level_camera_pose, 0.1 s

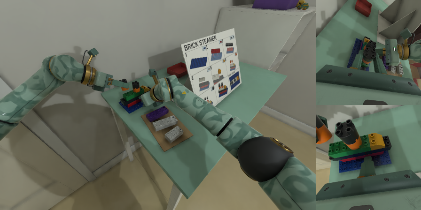R -62 373 454, -48 68 55, 75 0 66, 0. L -144 285 444, 73 55 41, 63 -29 -72, 31. Base. Camera 395, 0 67 74, 100 0 0
R484593363452568555575500566000 L464571361573555541563471428031 B500500500

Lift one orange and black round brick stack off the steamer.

R484598364453570553575500566000 L464571362573555541563471428000
